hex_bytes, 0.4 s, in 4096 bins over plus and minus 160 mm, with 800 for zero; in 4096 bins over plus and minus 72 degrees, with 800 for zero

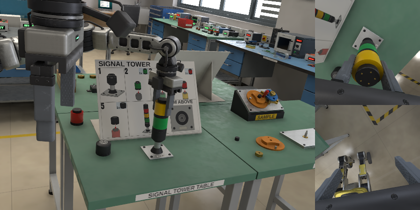R -120 178 408, 0 100 0, 5 0 -100, 110. L 56 375 973, 0 100 0, 67 0 -74, 49. Base. Camera 539, 4 35 94, 99 -11 0

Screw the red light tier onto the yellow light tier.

8008008008008008000008018007F98008008003DA800800800
